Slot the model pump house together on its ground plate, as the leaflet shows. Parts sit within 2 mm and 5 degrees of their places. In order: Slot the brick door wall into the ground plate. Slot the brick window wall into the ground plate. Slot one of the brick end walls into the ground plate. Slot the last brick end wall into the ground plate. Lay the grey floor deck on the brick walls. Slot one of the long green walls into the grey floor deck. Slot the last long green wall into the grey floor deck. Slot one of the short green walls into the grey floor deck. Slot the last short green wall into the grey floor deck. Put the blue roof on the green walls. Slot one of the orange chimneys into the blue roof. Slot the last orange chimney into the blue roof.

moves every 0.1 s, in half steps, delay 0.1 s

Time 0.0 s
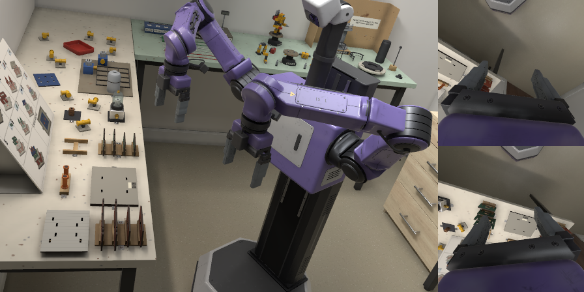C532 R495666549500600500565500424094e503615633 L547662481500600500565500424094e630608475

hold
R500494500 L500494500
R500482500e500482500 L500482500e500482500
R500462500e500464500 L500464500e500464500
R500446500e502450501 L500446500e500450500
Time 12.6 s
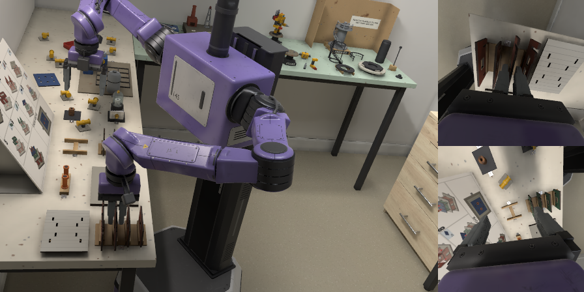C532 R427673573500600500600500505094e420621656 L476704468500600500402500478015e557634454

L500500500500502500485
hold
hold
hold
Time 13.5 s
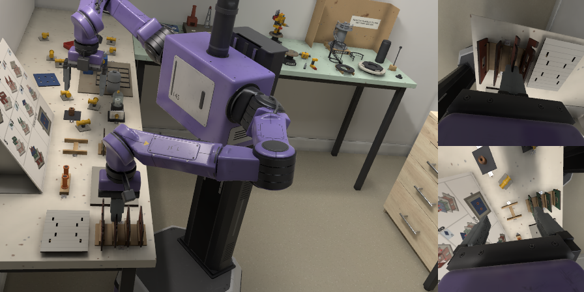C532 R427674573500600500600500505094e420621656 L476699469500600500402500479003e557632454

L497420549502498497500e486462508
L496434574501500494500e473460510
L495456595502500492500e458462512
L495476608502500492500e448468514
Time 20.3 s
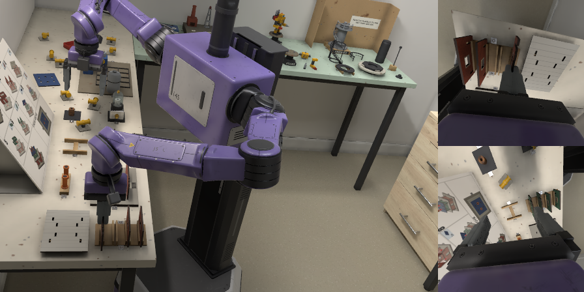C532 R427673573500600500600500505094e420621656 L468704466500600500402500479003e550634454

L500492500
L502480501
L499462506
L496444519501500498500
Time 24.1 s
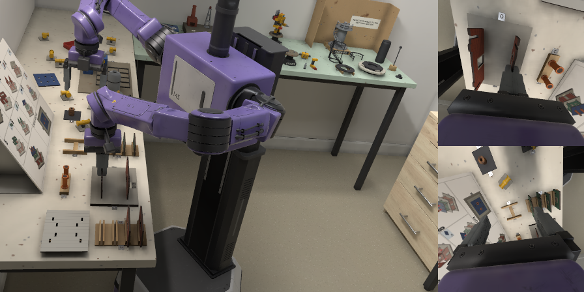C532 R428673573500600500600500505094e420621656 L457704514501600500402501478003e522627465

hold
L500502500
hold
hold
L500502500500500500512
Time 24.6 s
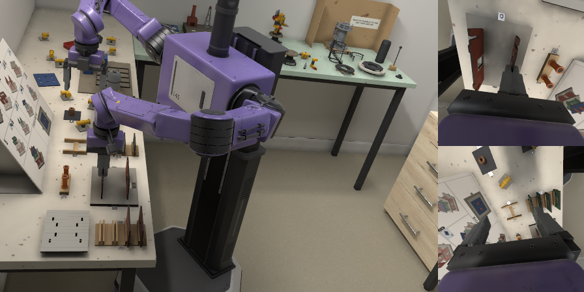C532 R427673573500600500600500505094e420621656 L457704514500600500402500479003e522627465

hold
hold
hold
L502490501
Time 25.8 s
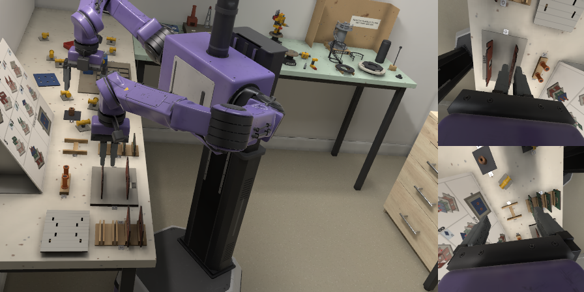C532 R427673573500600500600500505094e420621656 L463689504500600500402500479015e534621461

L559504400e594522467
L561504399
L561504399
L557506406
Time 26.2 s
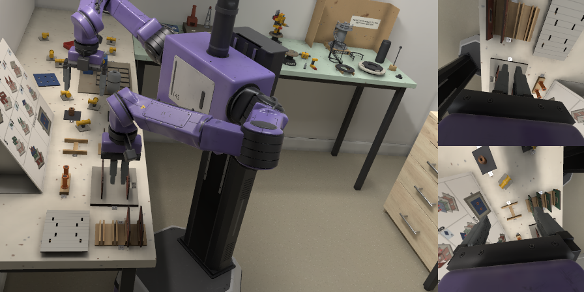C532 R427674573500600500600500505094e420621656 L474690485500600500402500479015e552625456

L551510416
L540522431e557532494
L530544448e540532495
L520560465e524534495
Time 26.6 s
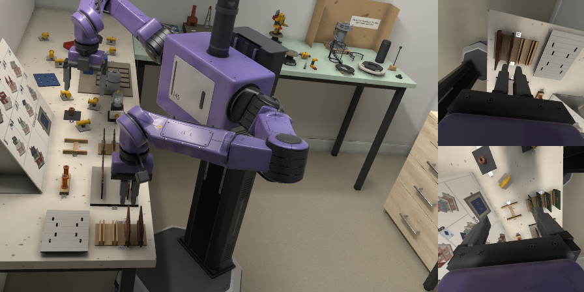C532 R427673573500600500600500505094e420621656 L482694472500600500402500479015e564630455

L509564484
L503554495
L500540500
L500524500
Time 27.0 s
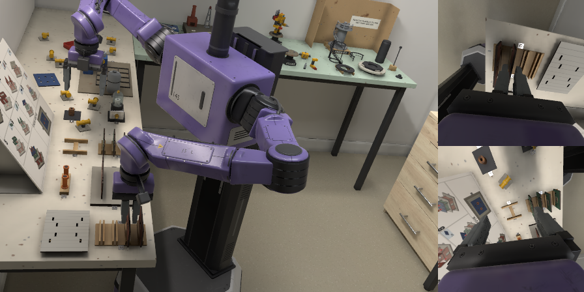C532 R427673573500600500600500505094e420621656 L483704470500600500402500479015e564634454

hold
hold
hold
L500500500500500500485
hold
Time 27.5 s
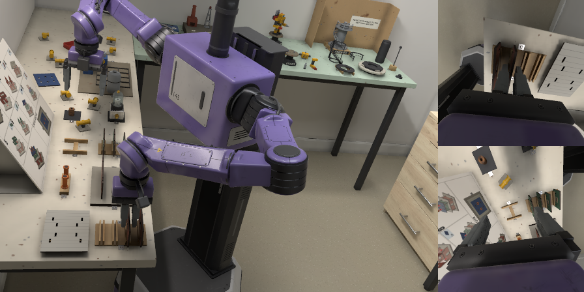C532 R427673573500600500600500505094e420621656 L483706470500600500402500479015e564635454

hold
hold
L500498500
L500486500
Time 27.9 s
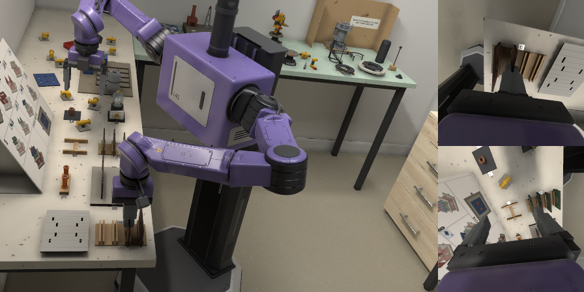C532 R427673573500600500600500505094e420621656 L483706470500600500402500479003e564635454

L501470503
L498450508500494500500
L495438516500488500500
L491444527500480500500
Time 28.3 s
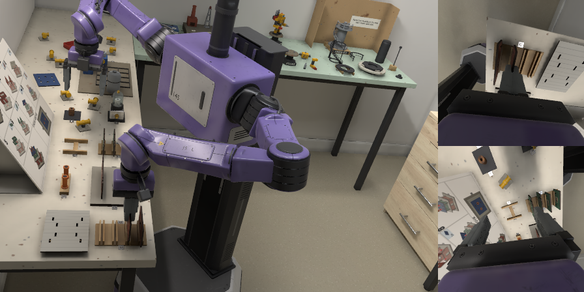C532 R427673573500600500600500505094e420621656 L483698471500600500403500475003e565631454

L488460537500474500500
L485476545501466498500e473480503
L482482550501462498500e471482502
L480484553502460501500
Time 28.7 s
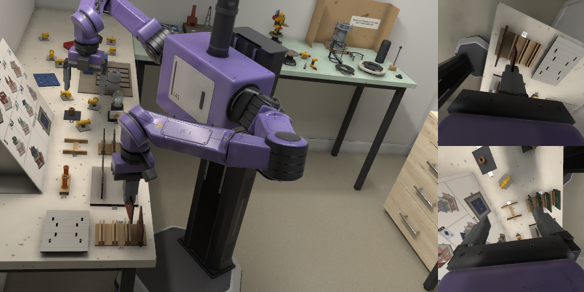C532 R427673573500600500600500505094e420621656 L481692479501600500410500456003e560627455

L480484553502460501500
L482484554500458500500
L482484554500458500500
L482484554500458500500
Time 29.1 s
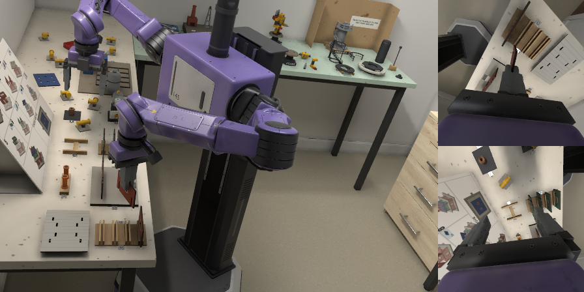C532 R427673573500600500600500505094e420621656 L477689489500600500425500434003e553621457

L482482554502460501500
L482482554500460500500e462470517
L482484554500458500500
L480484553500458500500
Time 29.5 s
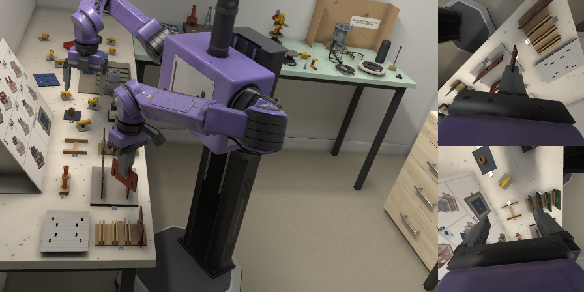C532 R427674573500600500600500506094e420621656 L474686499500600500445500417003e546615460

L480484553502458501500
L482484554502460501500
L482484554502460501500e463470527
L482482554500460500500
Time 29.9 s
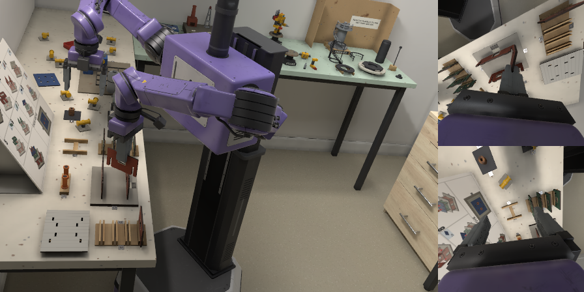C532 R427673573500600500600500505094e420621656 L470683509500600500469500405003e539608466

L480482553500458500500
L480484553500458500500
L480484553502458501500
L484484551502462501500e472472537
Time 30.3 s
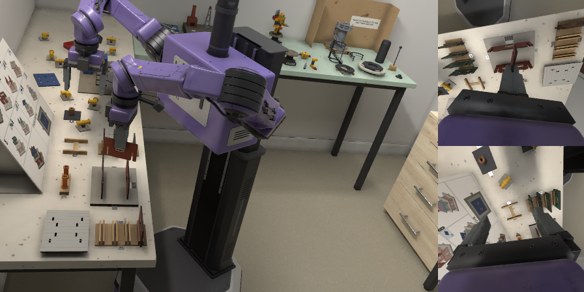C532 R427674573500600500600500505094e420621656 L466680519500600500495500400003e532601473

L486488547502464501500e474478533
L486500540500468500500e473484530
L489516535500474500500
L490538524500482500500
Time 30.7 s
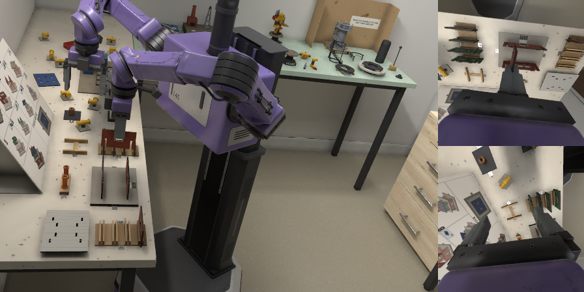C532 R427674573500600500600500505094e420621656 L464680527500600500517500401003e527597479

L495550513
L499548506502496501500
L502534501
L500516500
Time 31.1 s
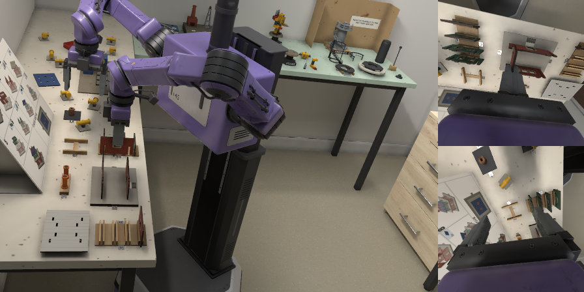C532 R427674573500600500600500505094e420621656 L463688529500600501521501402003e523599480

L500506500
hold
hold
hold
L502506501
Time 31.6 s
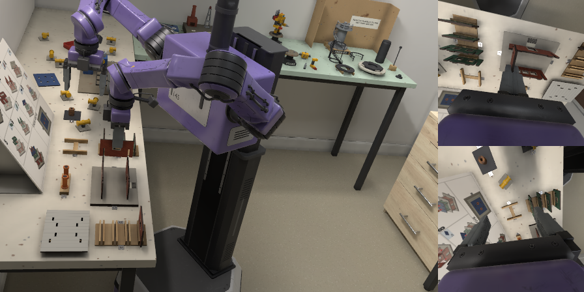C532 R427673573500600500600500505094e420621656 L463689529500600501521501402003e523599480

L502512501498498499500e494508499
L500518500
L500522500
L500530500
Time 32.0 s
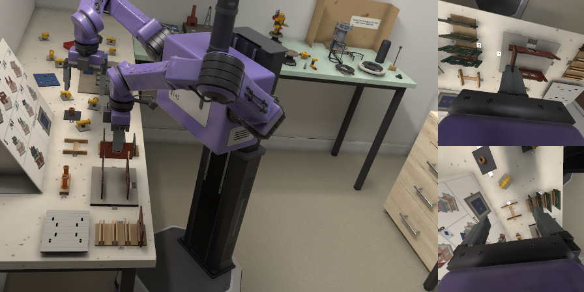C532 R427674573500600500600500505094e420621656 L463691529500600500522500402003e522600480

L500536500
L500536500
L500534500
L501536498
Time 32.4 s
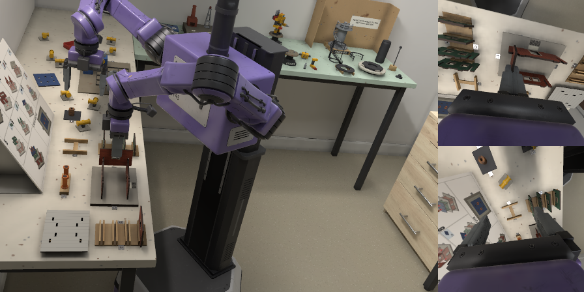C532 R427673573500600500600500505094e420621656 L463698529501600500522500402003e518603481

L501538498e484520495
L502532501
L500522500
L500512500
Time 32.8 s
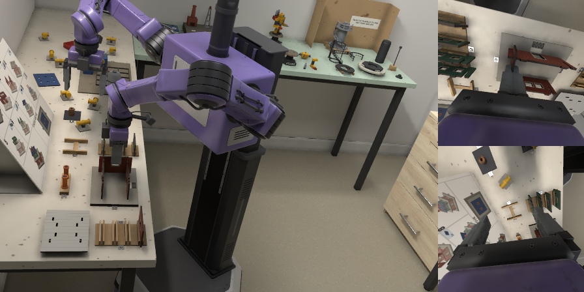C532 R427673573500600500600500505094e420621656 L463704529501600500522500402003e516606480

hold
hold
hold
L500502500500500500512
hold
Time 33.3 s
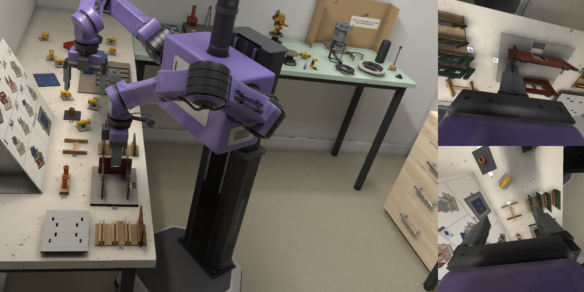C532 R427673573500600500600500505094e420621656 L463704529500600500522500402003e516606480

hold
hold
L500488500
L500470500
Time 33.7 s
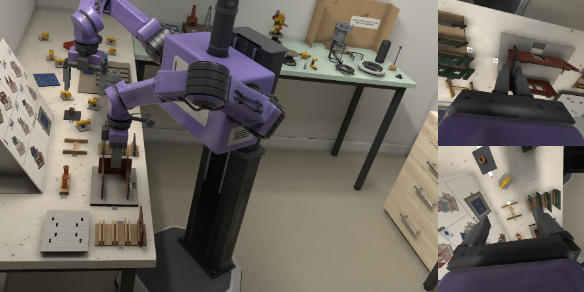C532 R427674573500600500600500505094e420621656 L463705529501600500522500402015e516606481

L501448498500502500500
L504432493500506500500e536476491
L508434486500512500500e541482482
L512452475500520500500
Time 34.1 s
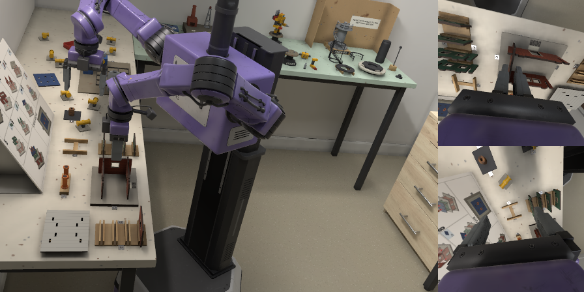C532 R427674573500600500600500506094e420621656 L463695528500600500520500402015e521602479

L520474463500528500500
L523490453500536500500
L527498446500542500500
L528500444500544500500e548528454
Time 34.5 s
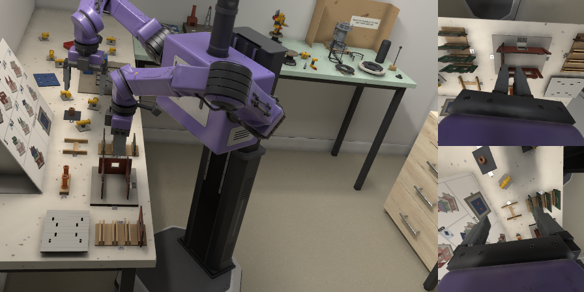C532 R427673573500600500600500505094e420621656 L467690521500600500501500400015e529603473

L530500446500544500500e549532457
L528500444498544499500e549532459
L528502444498542499500
L528500444498542499500
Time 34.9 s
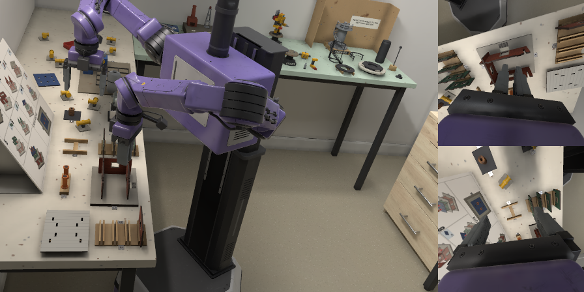C532 R427673573500600500600500505094e420621656 L472690511500600500472500404015e539609465

L527500446500542500500
L528500444500544500500
L528502444500544500500
L528502444498544499500e552534479
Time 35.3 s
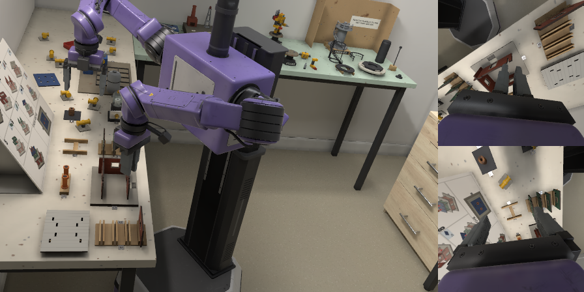C532 R427673573500600500600500505094e420621656 L477690500499600500447500415015e550615460

L528500444498544499500e552534482
L528500444498544499500e550534485
L528500444500544500500
L527500446500542500500
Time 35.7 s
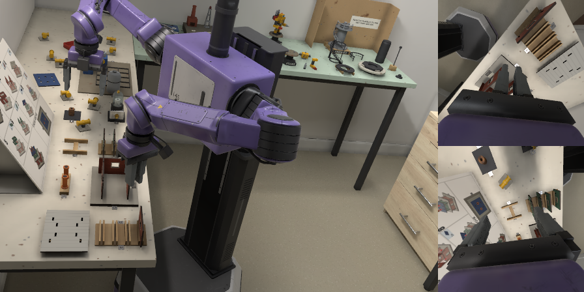C532 R427673573500600500600500505094e420621656 L482690490499600500425500434015e560621457

L527500446498542499500
L527500446498544499500
L526502448498542499500
L524502451500538500500
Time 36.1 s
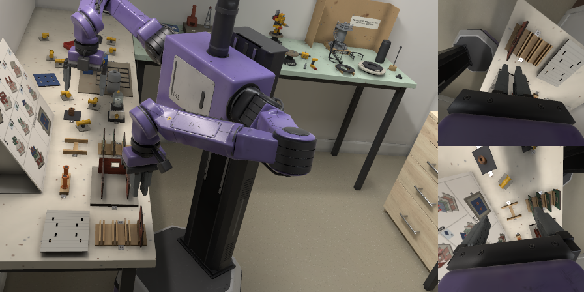C532 R427673573500600500600500505094e420621656 L487690480500600500410500457015e569626456

L522516459500532500500
L516538468500526500500
L510558478498518499500
L505566487e503530495
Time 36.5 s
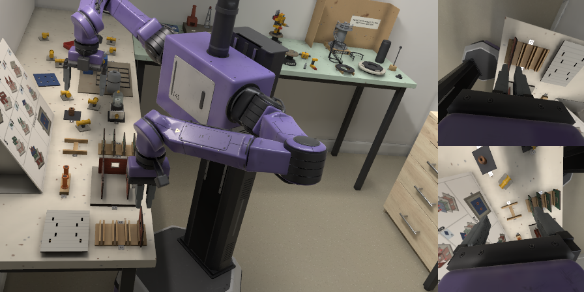C532 R427673573500600500600500505094e420621656 L491695473500600501403500476015e573630456

L502558497
L500544500500500500500
L500526500
L500512500
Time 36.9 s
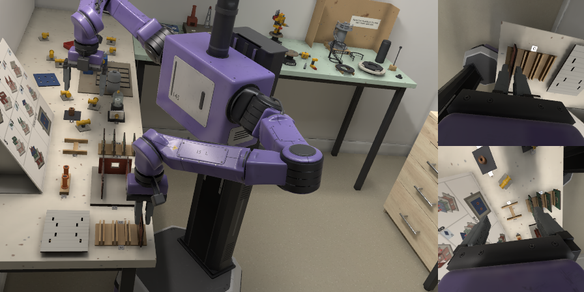C532 R427673573500600500600500506094e420621656 L491705472500600500402500478015e572634455

hold
hold
L500500500500500500485
hold
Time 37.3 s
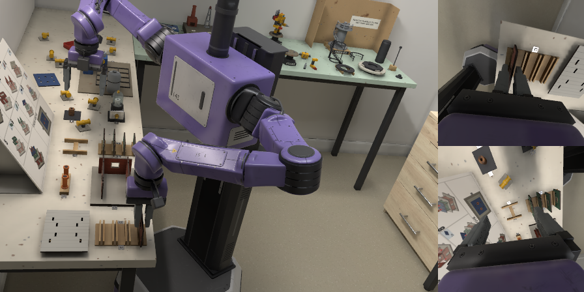C532 R427673573500600500600500505094e420621656 L492706472500600500402500478015e572634455

hold
hold
L500496500
L500484500
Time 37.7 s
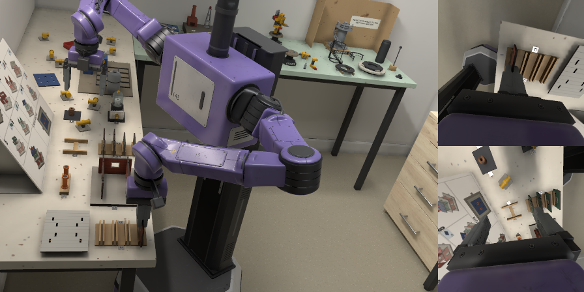C532 R427673573500600500600500505094e420621656 L491706472500600500402500478003e572634455

L499466502
L497446505500494500500
L494434510500486500500
L488444516500476500500
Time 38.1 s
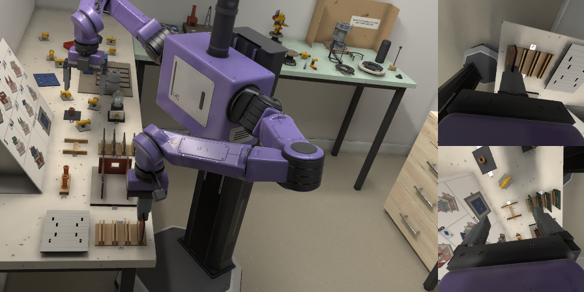C532 R427673573500600500600500505094e420621656 L491697472500600500403500475003e573631456

L484462523500468500500
L480478526500462500500e475482499
L478482529500458500500e470482499
L477484531500456500500
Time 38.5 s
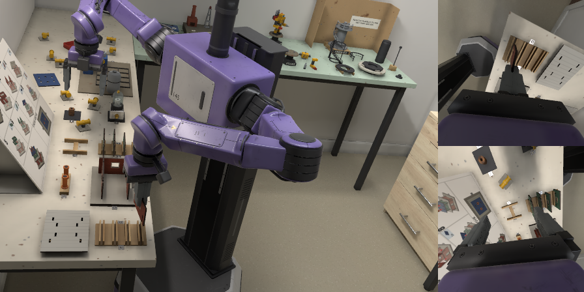C532 R427673573500600500600500505094e420621656 L488691477500600500412500453003e568626456

L477482531500456500500
L477482531502456501500
L477482531502456501500
L477482531502456501500
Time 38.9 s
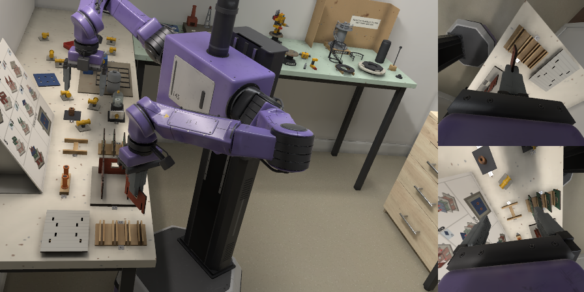C532 R427674573500600500600500505094e420621656 L483688483500600500429500430003e562621457

L478484529500458500500
L477484531500456500500e469474510
L479482532500456500500e468476511
L479482532500456500500
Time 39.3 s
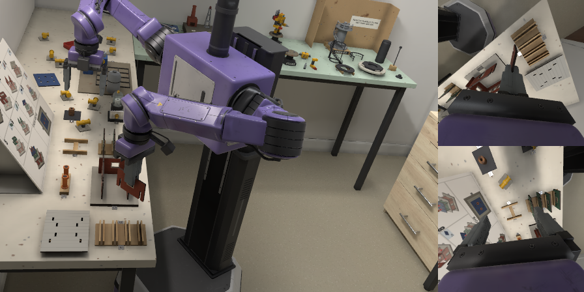C532 R427674573500600500600500505094e420621656 L479685488500600500451500413003e556616459

L477482531502456501500
L477482531502456501500
L477482531500456500500
L478482529500458500500
